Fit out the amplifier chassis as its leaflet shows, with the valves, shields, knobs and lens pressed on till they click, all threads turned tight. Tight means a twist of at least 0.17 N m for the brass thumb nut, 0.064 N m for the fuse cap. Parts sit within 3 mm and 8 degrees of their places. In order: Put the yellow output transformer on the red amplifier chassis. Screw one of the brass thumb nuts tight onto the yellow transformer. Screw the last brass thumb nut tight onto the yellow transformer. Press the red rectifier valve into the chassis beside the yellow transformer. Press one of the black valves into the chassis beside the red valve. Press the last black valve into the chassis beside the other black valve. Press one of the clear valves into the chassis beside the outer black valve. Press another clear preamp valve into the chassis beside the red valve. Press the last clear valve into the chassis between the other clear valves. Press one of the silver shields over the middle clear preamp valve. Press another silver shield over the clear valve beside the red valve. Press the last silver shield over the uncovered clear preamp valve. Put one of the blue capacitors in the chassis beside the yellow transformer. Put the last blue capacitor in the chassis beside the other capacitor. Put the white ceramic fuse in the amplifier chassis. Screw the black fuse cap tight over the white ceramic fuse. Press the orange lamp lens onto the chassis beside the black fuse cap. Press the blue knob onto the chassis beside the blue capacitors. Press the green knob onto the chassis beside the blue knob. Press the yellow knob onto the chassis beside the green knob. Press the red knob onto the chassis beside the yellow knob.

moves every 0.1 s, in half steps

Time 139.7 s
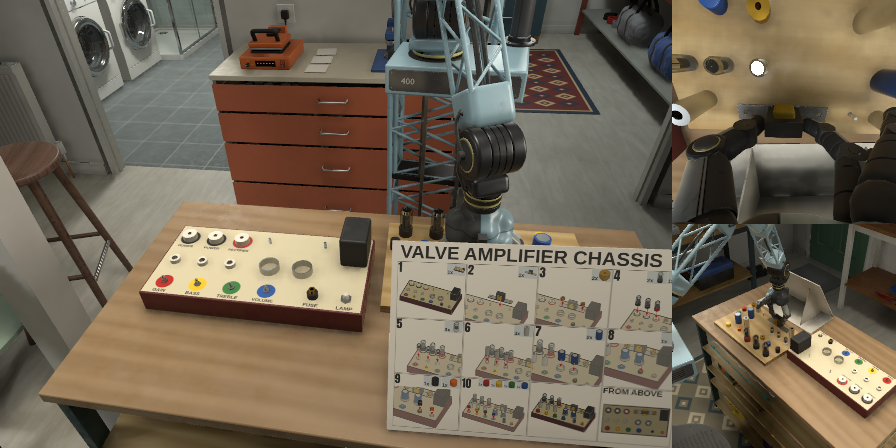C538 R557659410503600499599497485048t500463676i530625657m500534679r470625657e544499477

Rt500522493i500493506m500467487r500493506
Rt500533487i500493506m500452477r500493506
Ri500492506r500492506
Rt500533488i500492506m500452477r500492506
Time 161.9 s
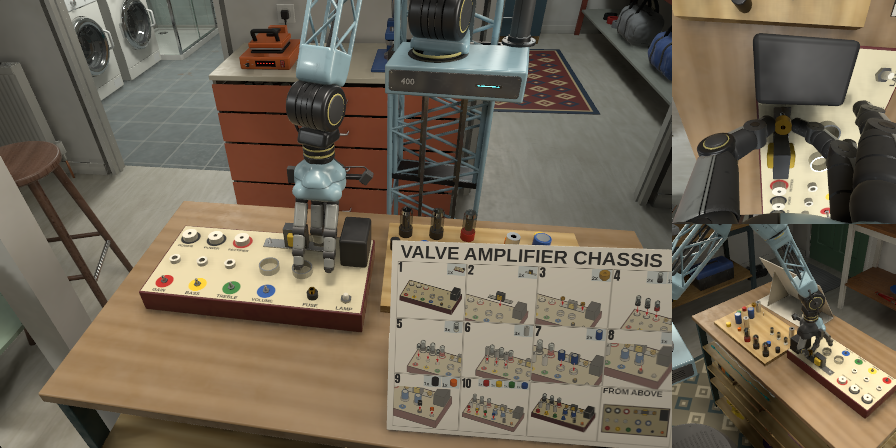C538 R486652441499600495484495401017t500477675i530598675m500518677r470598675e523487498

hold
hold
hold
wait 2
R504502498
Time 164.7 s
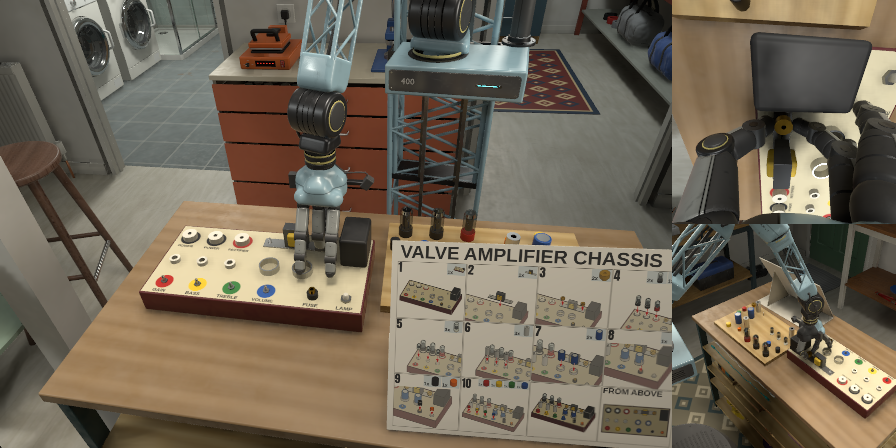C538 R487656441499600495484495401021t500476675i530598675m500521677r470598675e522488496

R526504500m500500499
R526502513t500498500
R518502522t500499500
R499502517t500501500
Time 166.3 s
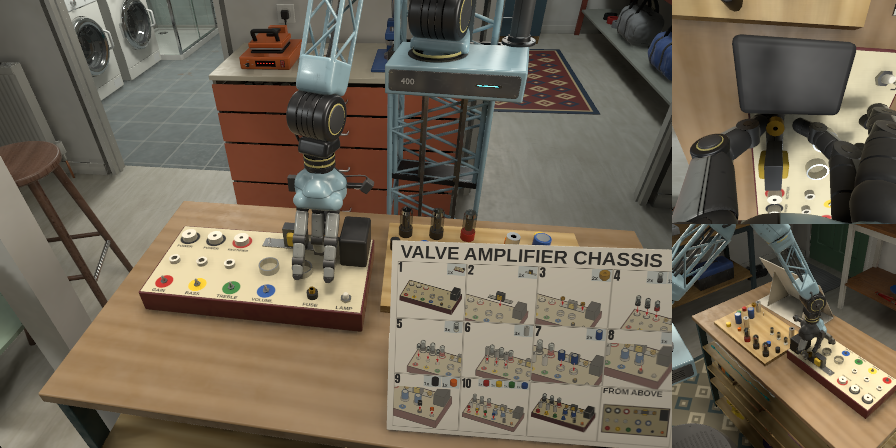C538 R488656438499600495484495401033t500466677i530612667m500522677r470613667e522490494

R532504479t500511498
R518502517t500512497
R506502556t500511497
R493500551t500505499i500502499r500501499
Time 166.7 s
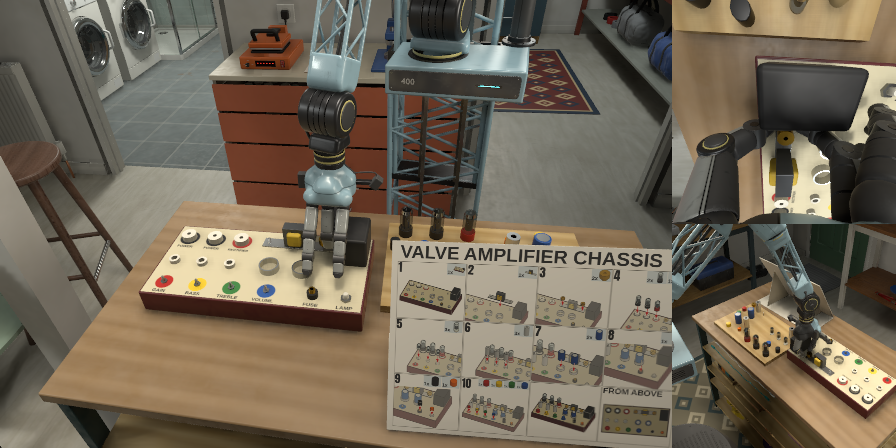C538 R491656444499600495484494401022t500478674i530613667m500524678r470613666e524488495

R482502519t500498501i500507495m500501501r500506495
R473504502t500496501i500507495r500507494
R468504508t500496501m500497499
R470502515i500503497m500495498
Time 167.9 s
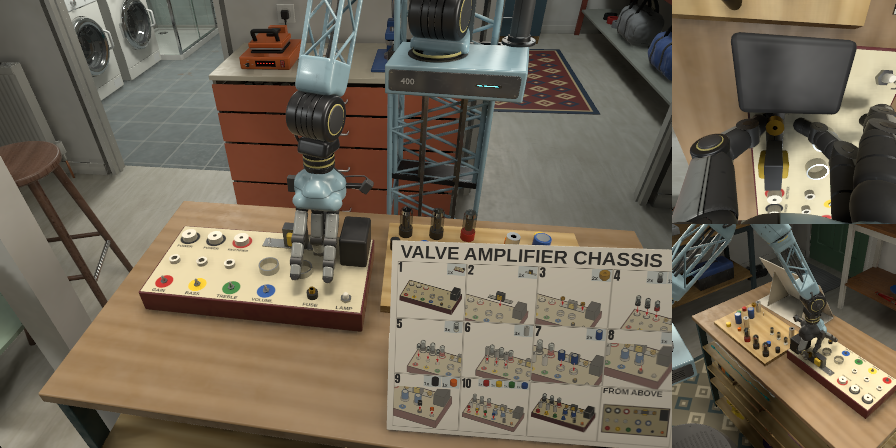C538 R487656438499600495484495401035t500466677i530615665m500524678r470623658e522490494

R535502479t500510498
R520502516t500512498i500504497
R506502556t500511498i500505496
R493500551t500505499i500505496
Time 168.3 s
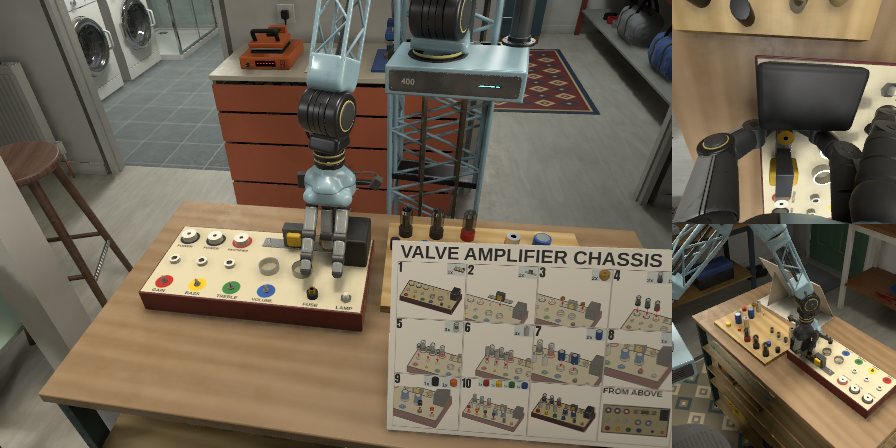C538 R491656444499600495484494401025t500477675i530620661m500524678r470623658e524488495

R483502518t500499500i500505496r500501499
R475504503t500496500m500498499
R468504508
R470502515i500502498m500495498
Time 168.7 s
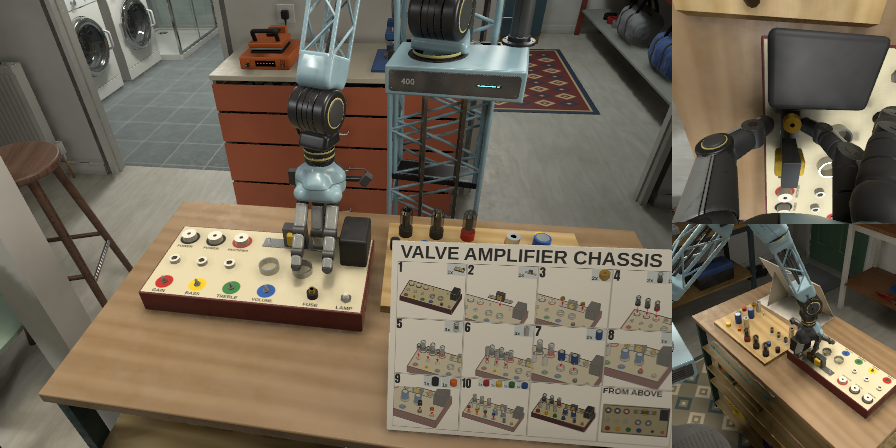C538 R485656445499600494484494401034t500474675i530622659m500531679r470624658e521488498

R477504510m500492498
R483502476m500490498
R489502443m500491498
R504504450m500497499
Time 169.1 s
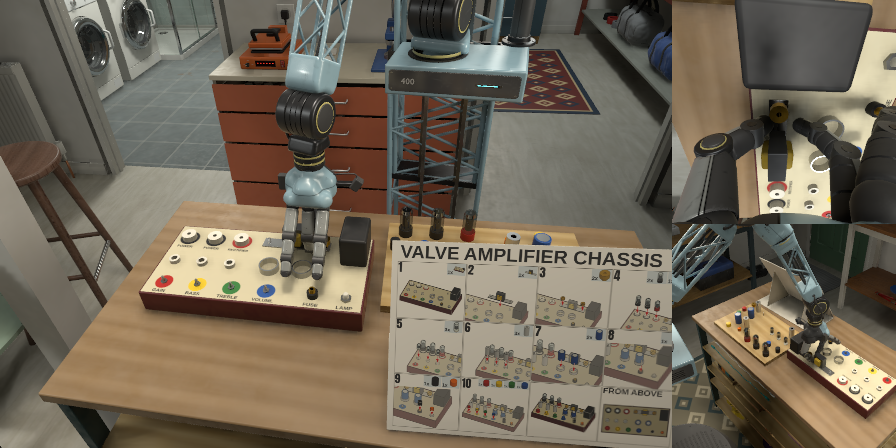C538 R481656439499600495484495401026t500472676i530622659m500521677r470624657e519490496

R521504481i500503497m500502500
R535502495m500503501
R543504488t500504500
R543504478t500507500
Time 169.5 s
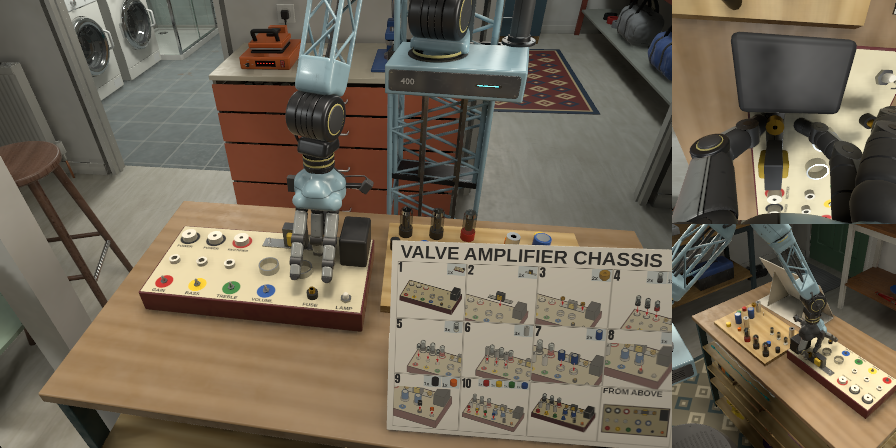C538 R487656438499600495484495401035t500466677i530622660m500524678r470624657e522490495

R535502479t500510498
R520502516t500512498
R506502556t500511497
R493502551t500504499
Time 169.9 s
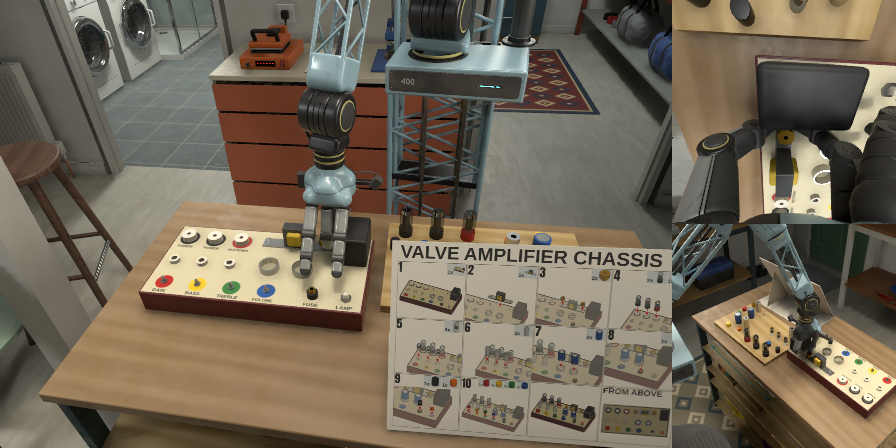C538 R491656444499600495484494401025t500477675i530622660m500525678r470624657e524488496

R483502518t500499500i500504496
R475504503t500497501
R468502508t500497501
R470502515i500503498m500495499
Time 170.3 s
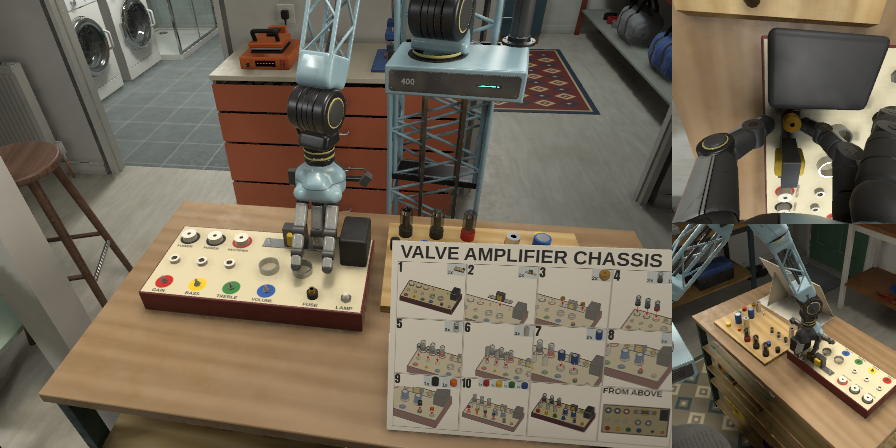C538 R485656445499600494484494401033t500475676i530622659m500531679r470624657e521487498

R477504510m500492498
R483504476t500499500m500490498
R488502442m500491498
R504502450m500498499
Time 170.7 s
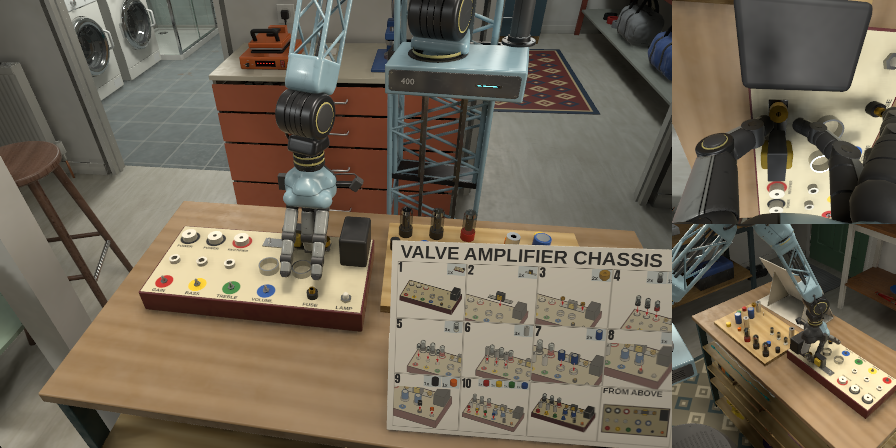C538 R481656439499600495484495401026t500473676i530624657m500522678r470624657e518490496

R522502482m500502500r500501499
R537502496
R543504488
R544504477t500506499
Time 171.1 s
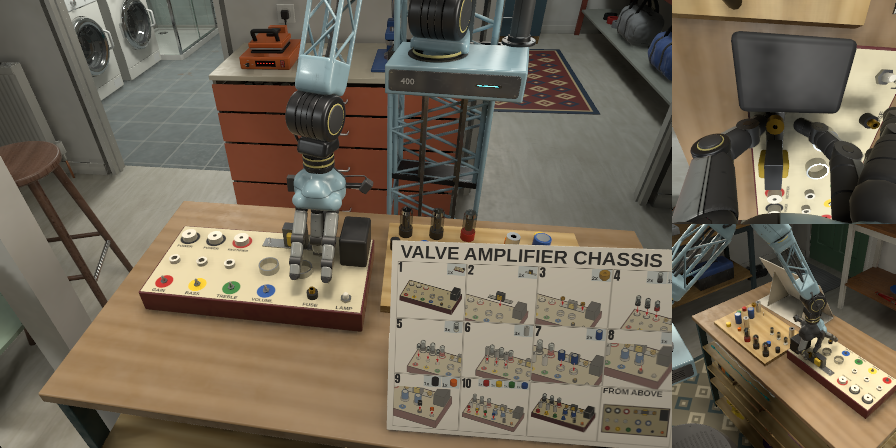C538 R487656438499600495484495401035t500466677i530624657m500524678r470625657e521490495

R535502479t500510498
R520502516t500512497
R509502556t500511497
R504502552t500504499
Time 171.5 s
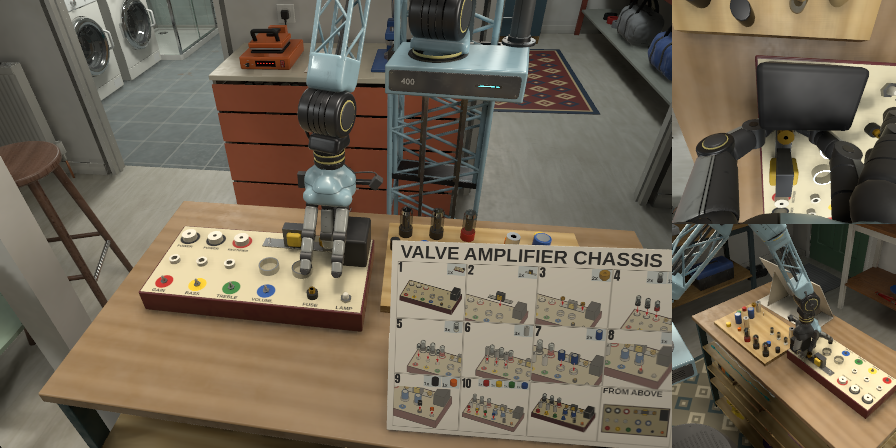C538 R491656444499600495484494401024t500477675i530624657m500524678r470625657e524488496

R504502521t500499500
Rt500497501
Rt500497501
hold
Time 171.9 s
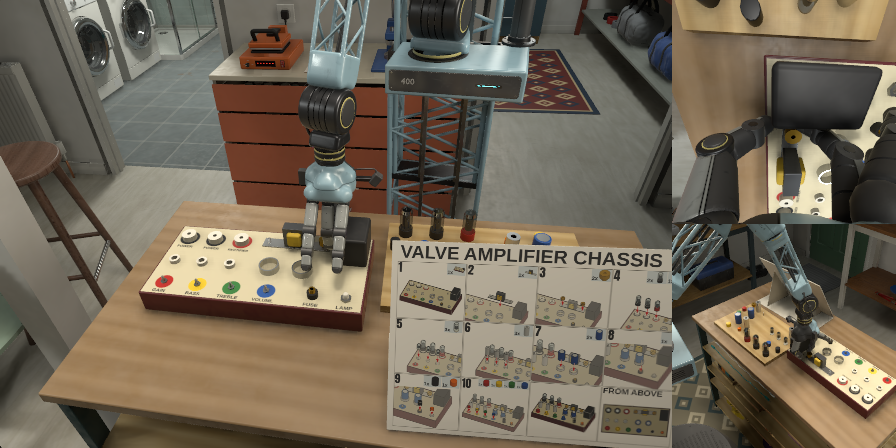C538 R491656445499600494484494401029t500474676i530624657m500527678r470625657e524487497

Rm500497500
R497502498
R487502497m500496500
R476504498m500496499
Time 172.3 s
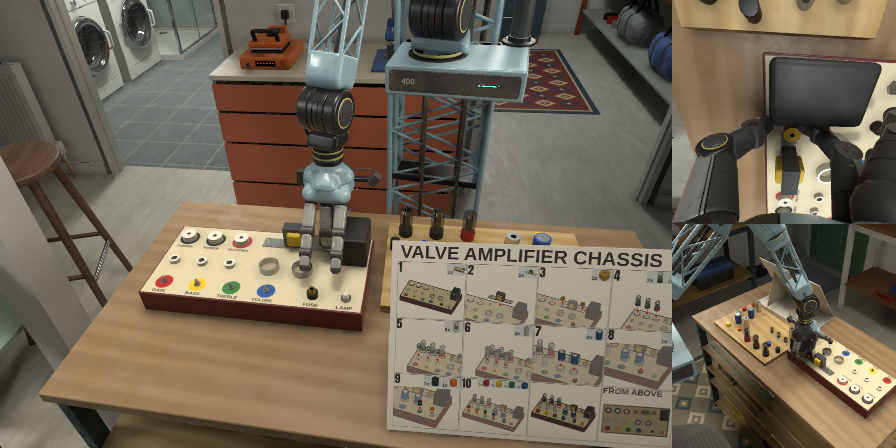C538 R490656444499600495484495401029t500474676i530624657m500527679r470625657e523487497

R468504505
R467502512m500494498
R473502517m500491498
R480502497m500490497
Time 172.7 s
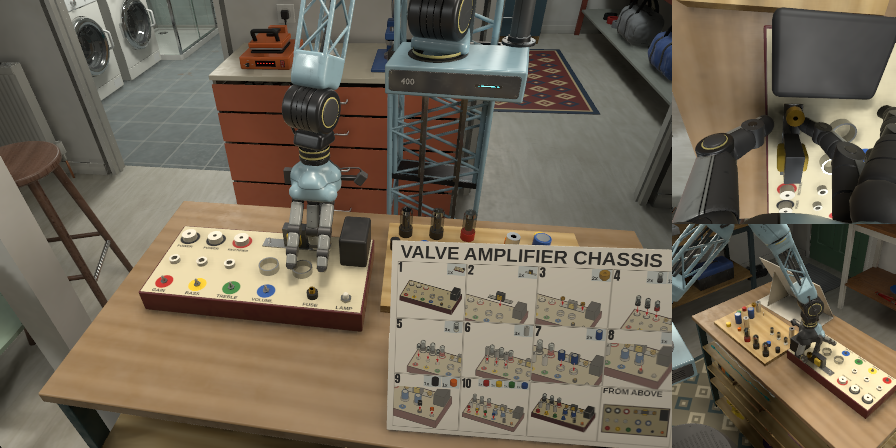C538 R483656446499600494484494401031t500474676i530624657m500529679r470625657e519488499

R485502455m500489497
R495504442m500492498
R513504467m500501501
R529502492m500504501
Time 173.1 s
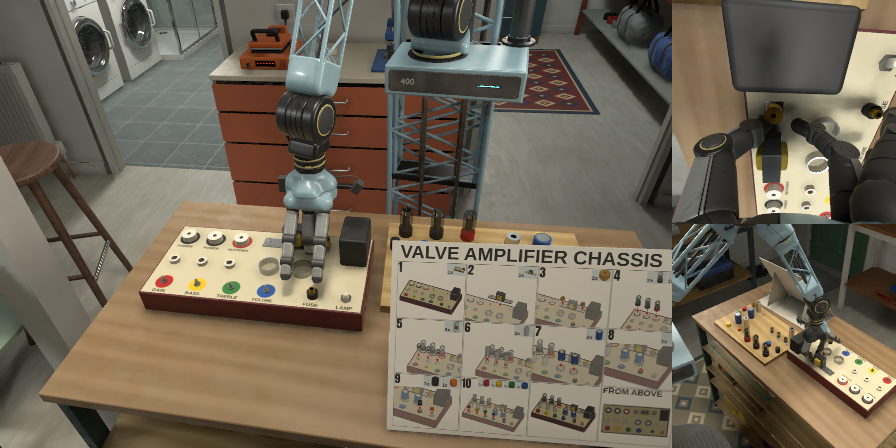C538 R482656439499600495484495401027t500471677i530624657m500521677r470625657e519490495

R540502491m500505501
R543504481t500504499
R540502473t500508498
R527502496t500511497
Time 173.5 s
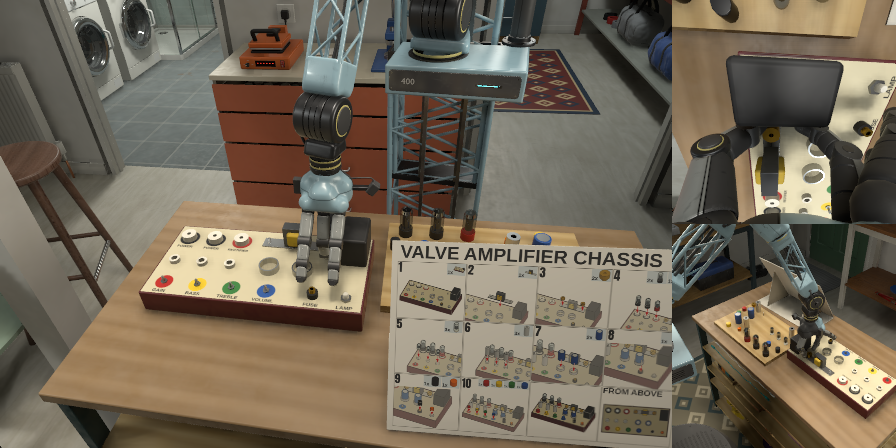C538 R490656436499600495484495401034t500467677i530624657m500524678r470625656e523490494

R514502540t500512497
R501502557t500509498
R488500534t500501500
R479504507t500497501
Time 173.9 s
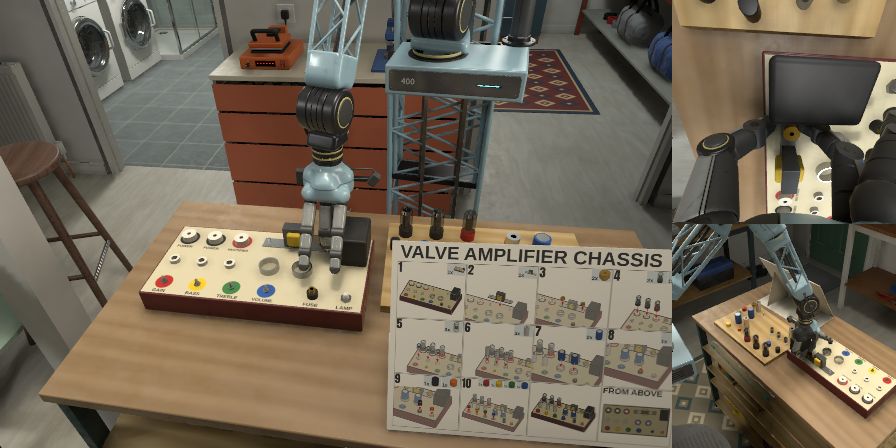C538 R489656444499600494484494401028t500477675i530624657m500527679r470625656e523487497

R471504505
R468502511m500496500
R473502517m500493499
R480504497m500491498
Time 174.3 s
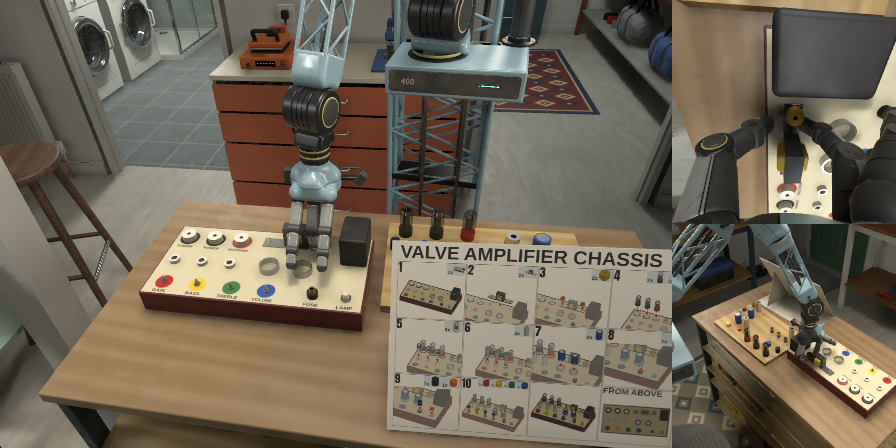C538 R483656446499600494484494401032t500474676i530624657m500529679r470625657e519488499

R485504455m500490497
R496504441m500494498
R513502464m500501500
R529500492m500503501
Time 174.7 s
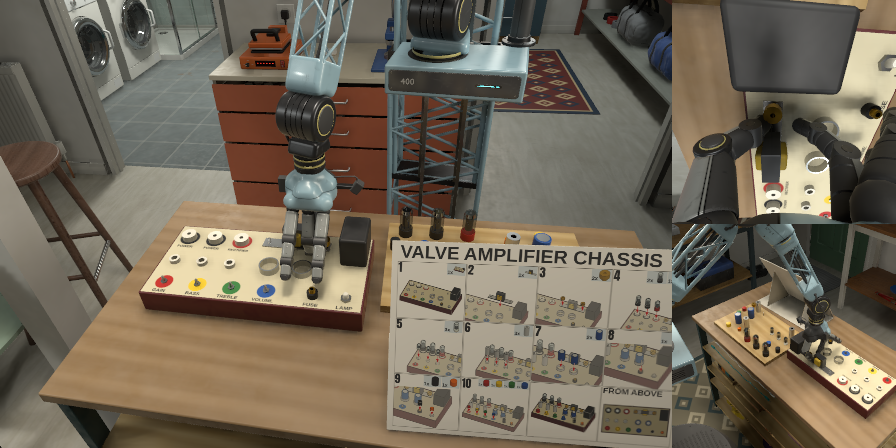C538 R482656439499600495484495401029t500470677i530624657m500522677r470625656e519490495

R539502493
R542504482t500505499
R540504473t500509498
R529502495t500512497
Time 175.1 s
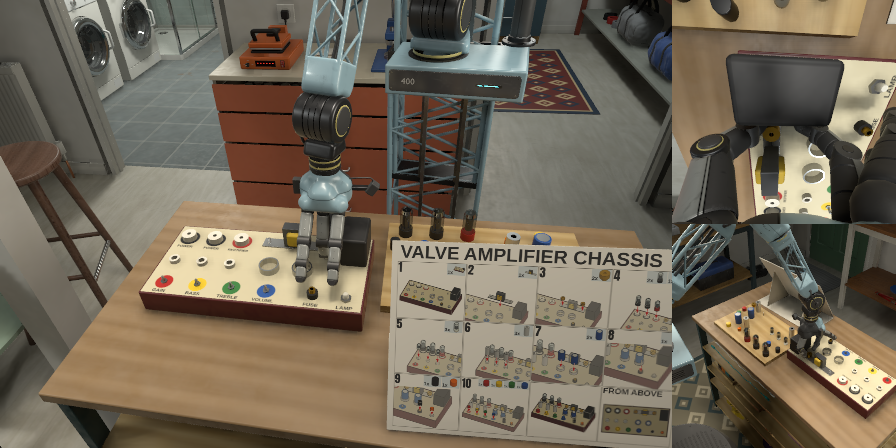C538 R490656436499600495484495401034t500467677i530624657m500524678r470625656e523490494

R517502539t500513497
R501502557t500510497
R488500534t500501500
R478504505t500497501
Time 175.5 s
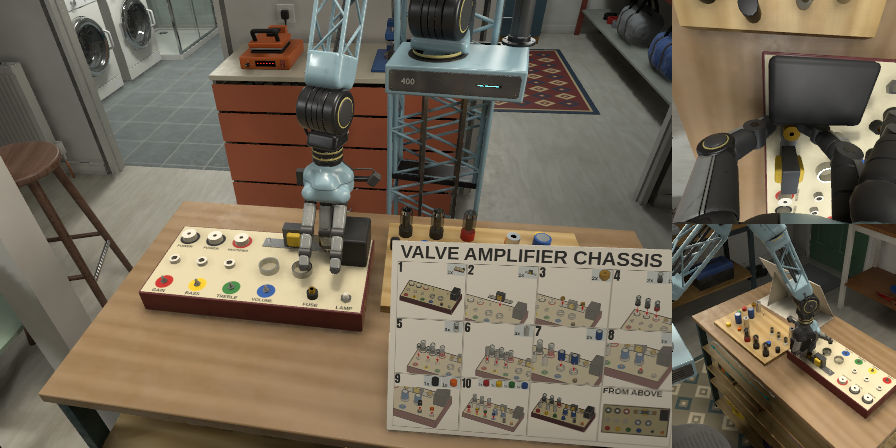C538 R490656444499600494484494401027t500477675i530624657m500527679r470625656e523487497

R469504503
R467502512t500497501m500497499
R472502519m500494498
R480504497m500492498
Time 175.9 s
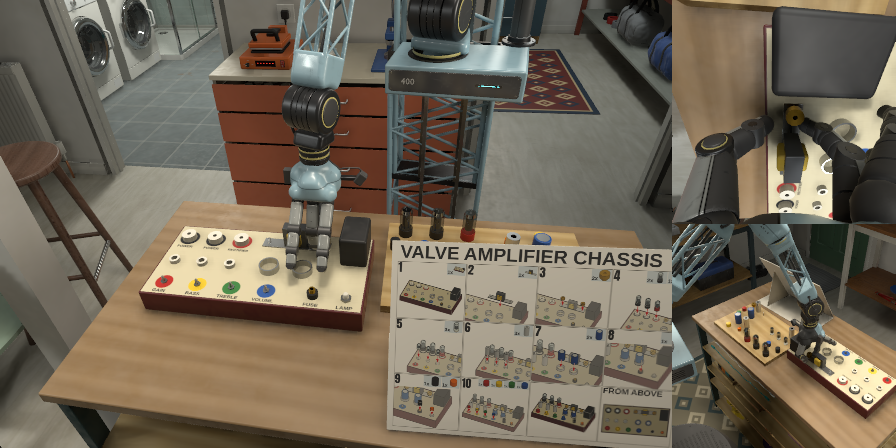C538 R483656446499600494484494401032t500474676i530624657m500529679r470625657e519488499

R485504455m500491498
R496504441m500495499
R513502467m500500501
R529500492m500502501
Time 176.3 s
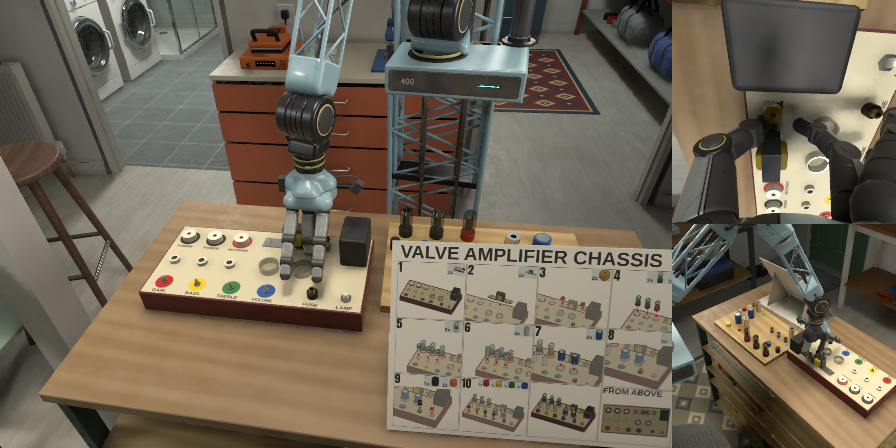C538 R482656439499600495484495401030t500470677i530624657m500523678r470625656e519490496

R540502491t500504499
R545504482
R544504474t500508498
R535502492t500512497
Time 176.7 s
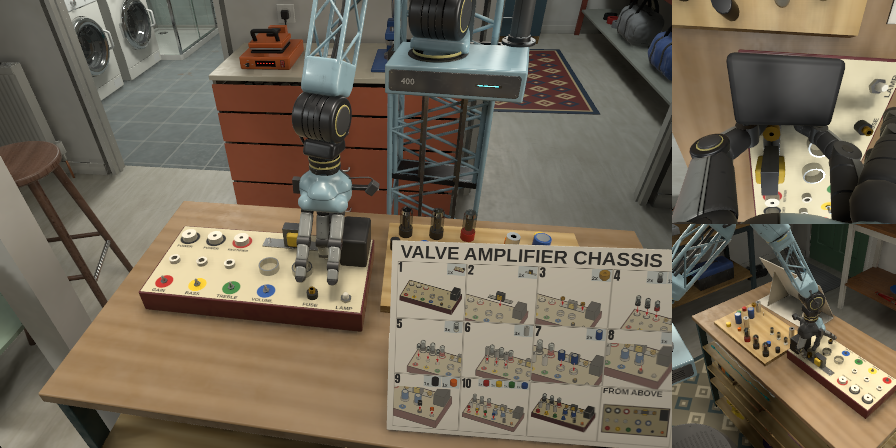C538 R490656436499600495484495401035t500466677i530624657m500524678r470625656e523490494

R518502538t500514497
R499502558t500511497
R487502536t500502500
R479502507t500497501
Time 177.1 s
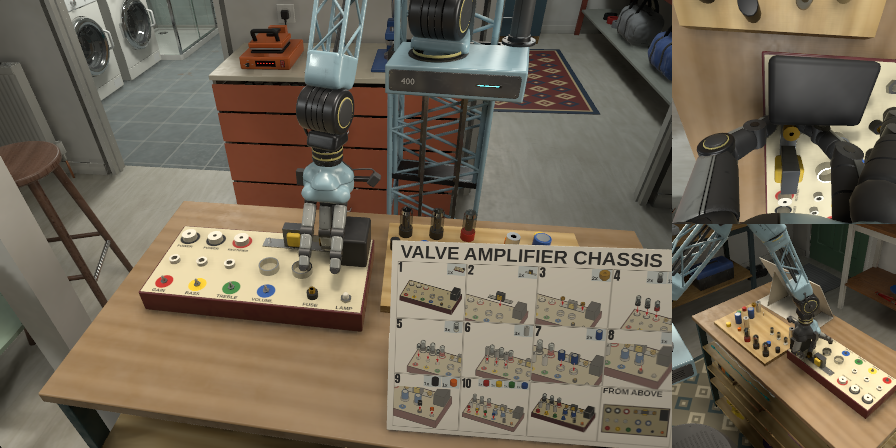C538 R489656444499600494484494401027t500477675i530624657m500528679r470625656e522487497

R469504503
R470502512t500497501m500496499
R473502517m500493498
R483504505m500492497
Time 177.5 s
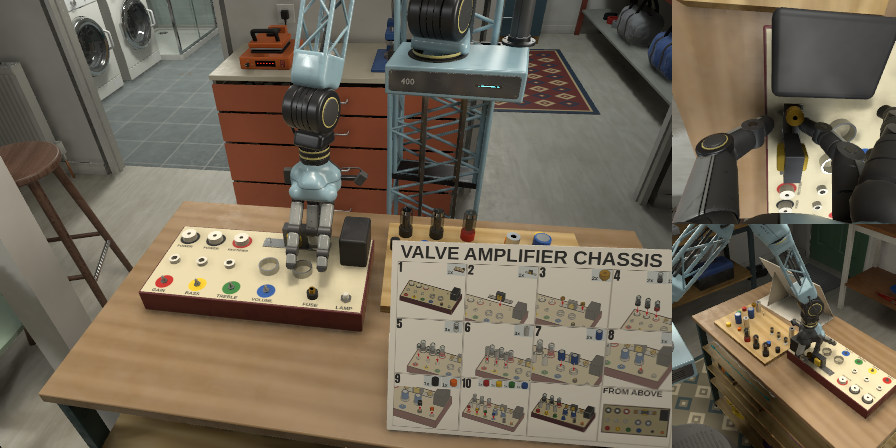C538 R483656446499600494484494401032t500474676i530624657m500529679r470625656e519488499

R496504479t500499500m500491497
R511502468497496500500m500492498
R523500477490490503500m500497499
R523500493490490503500m500501501
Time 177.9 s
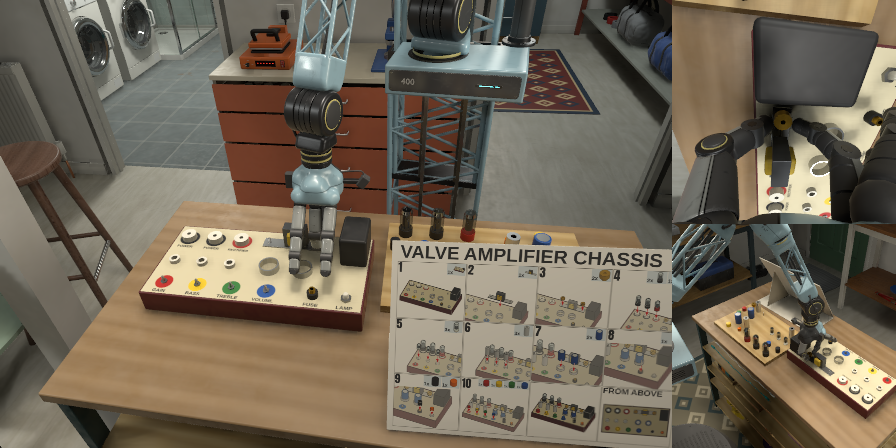C538 R485656442499600490488490401024t500473676i530624657m500521677r470625656e518488498

R514500498493494502500m500503501
Rm500503501
hold
hold
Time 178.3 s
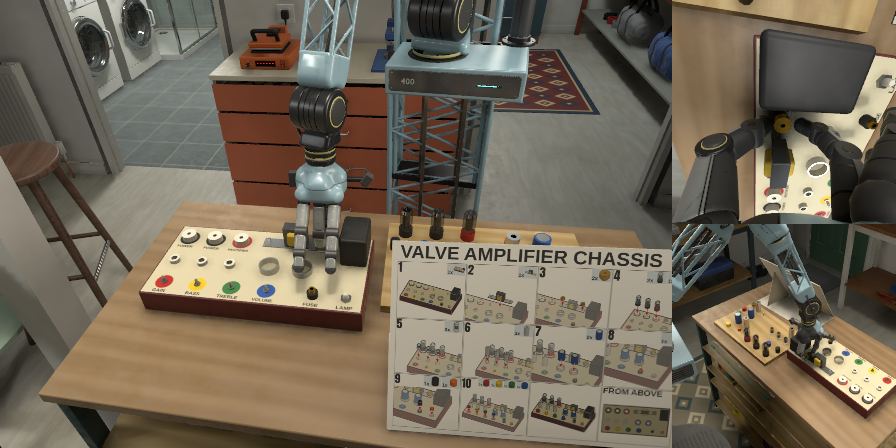C538 R486656441498599489490488401028t500473676i530624657m500524678r470625656e518487500

hold
hold
R501506498
hold
hold
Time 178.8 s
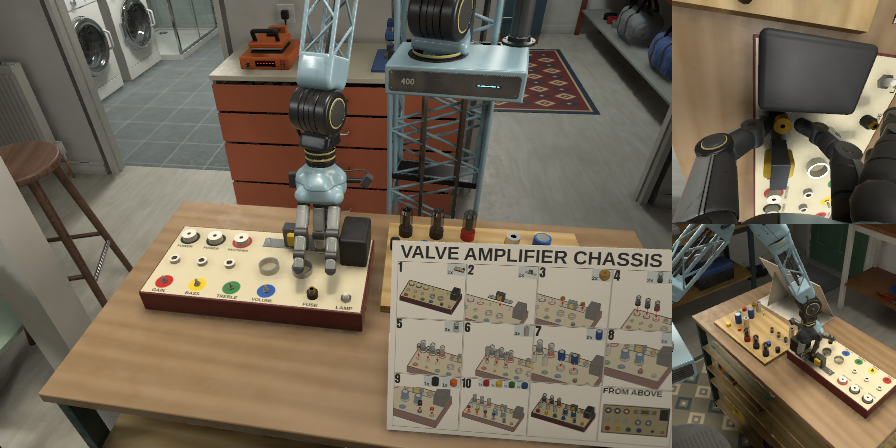C538 R486656441498599489490488401028t500473676i530624657m500524678r470625656e518488499

hold
Rt500502500m500499500
Rt500505500m500496500
Rt500502500
Rt500499500m500496500
Rm500496500
Rm500496500
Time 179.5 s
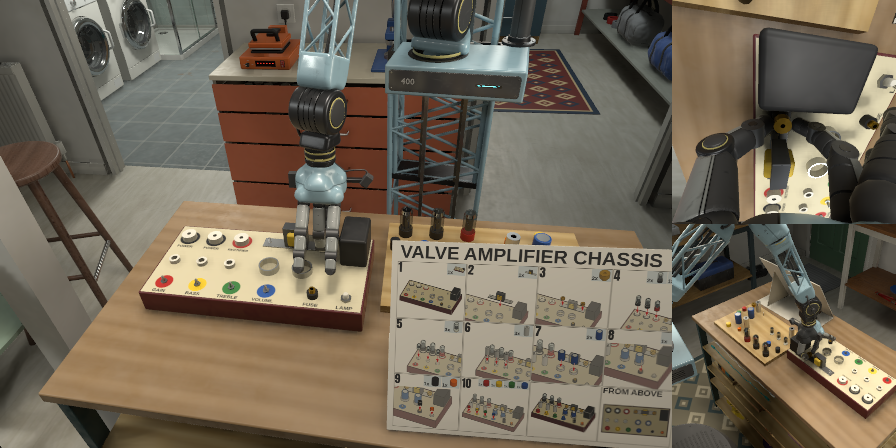C538 R486656441498599488490488401023t500473676i530624657m500520678r470625656e518488499

Rt500508498i500499501m500492497r500499501
Rt500520492i500494505m500475488r500493506
Rt500531486i500493506m500460477
Rt500532484i500492506m500456473r500492506
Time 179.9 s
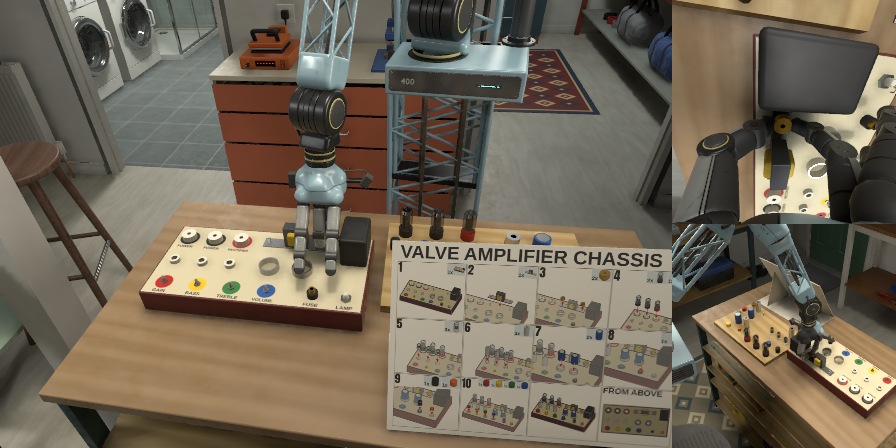C538 R486657441498599489490489401018t500477675i530619662m500518677r470619662e518488499

R504500498500502500500i500492506r500492506
R504500498500512500500t500531485i500492506r500492506
R504500498500524500500i500492505r500492505
R504500498500530500500i500492505m500456473r500492505
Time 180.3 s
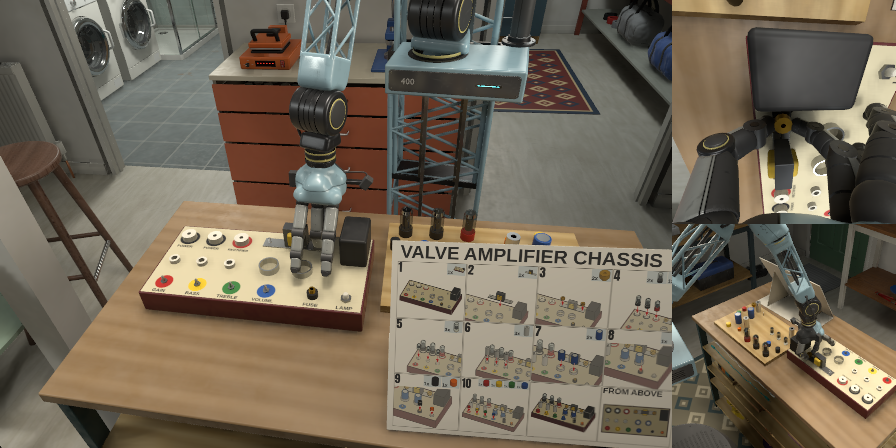C538 R486657442497599489479489403017t500477675i530609669m500518677r470609669e520488498

R505500497500532500500i500492505r500492505
R505500497500532500500i500492505r500492505
R507498495500532500500i500492504r500492504
R507498495500532500500
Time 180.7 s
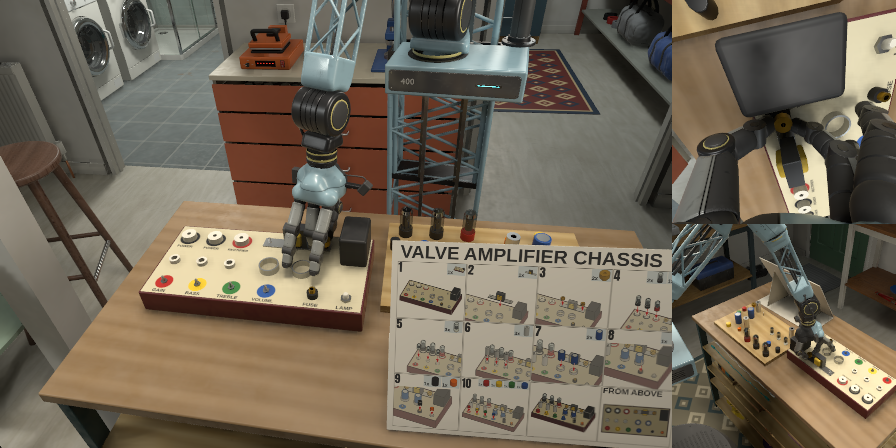C538 R486657442495599490458489410016t500477675i530599674m500517677r470599674e524488496

R507498495500532500500i500495502r500495502
R507498495499532502500
R507498495499530502500
R506498492500524500500
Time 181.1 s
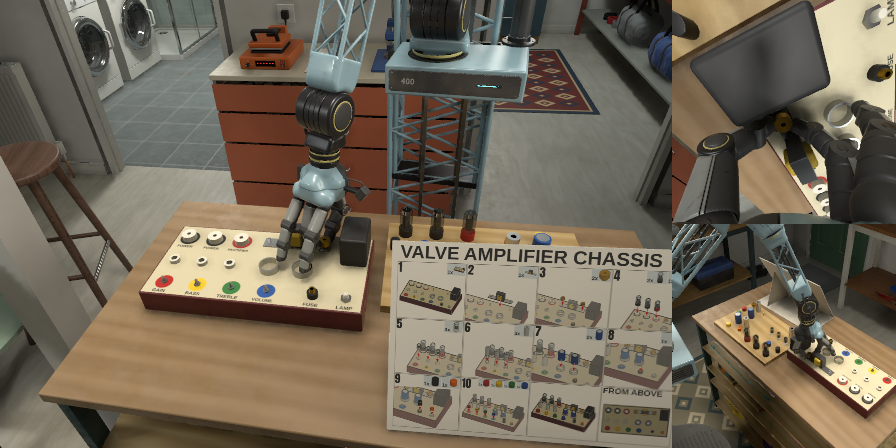C538 R486657442493599491440489421016t500477675i530596676m500517677r470596675e530488493

R506498492500516500500
R506498492500512500500
R506498492499512502500
R506498492499512502500
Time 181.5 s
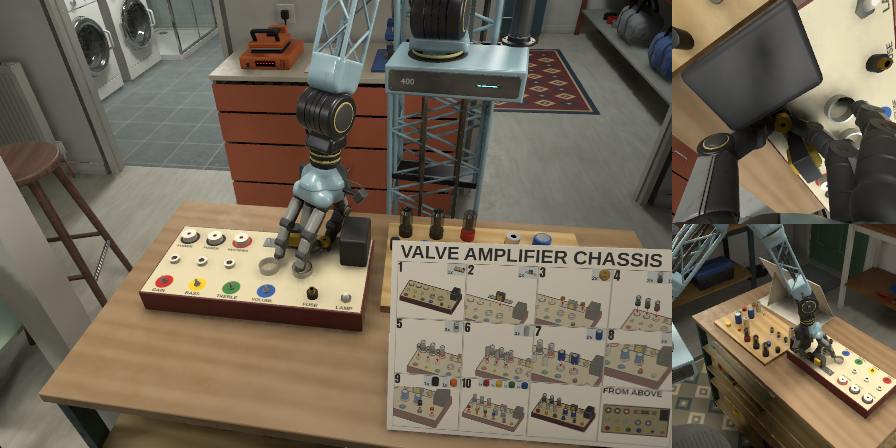C538 R486657442492599492433489427016t500477675i530596676m500517677r470596676e532488491

R506498492500510500500
R505498494500508500500
hold
hold
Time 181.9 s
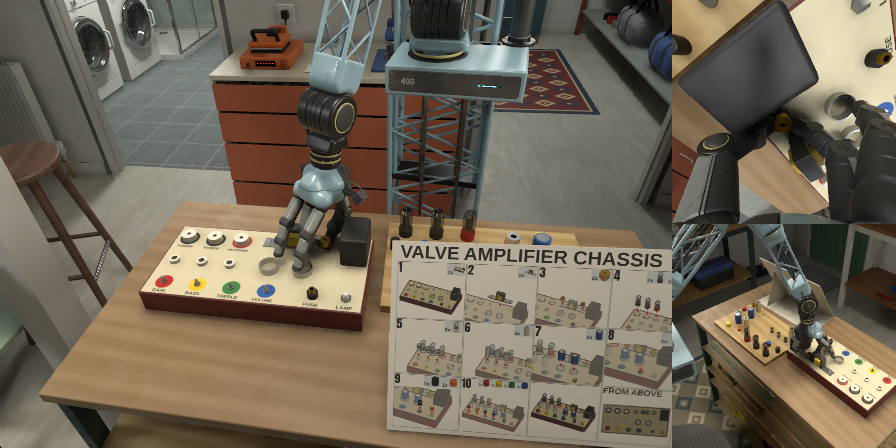C538 R486657442492599493430489429016t500477675i530596676m500517677r470596676e533488490

R503502500500500500500
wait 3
Rt500526489i500499501m500462479r500499501
Rt500511496i500499500m500483493r500499500
Rt500499500i500500499m500499500r500500499
Ri500501500m500501500r500501500
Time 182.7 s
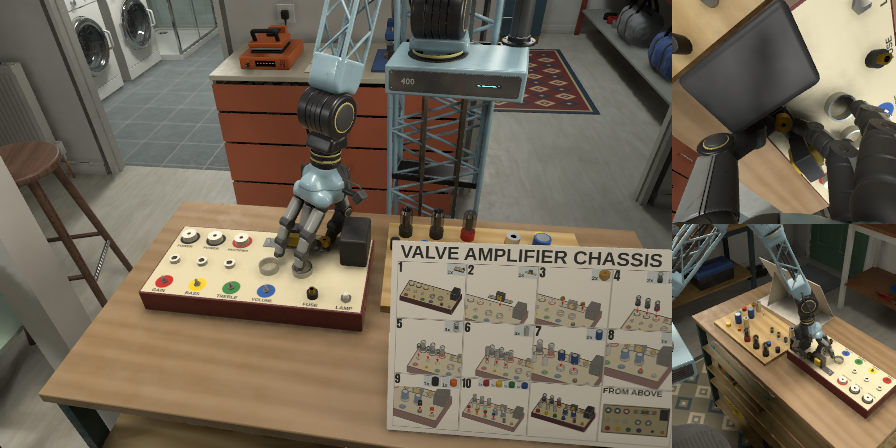C538 R486657442492599493431489429018t500477675i530595676m500518677r470595676e533488491

Ri500501500r500501500
R501502498t500500499
Rt500498500m500500499
hold
Rt500499500
R502500497500488500500
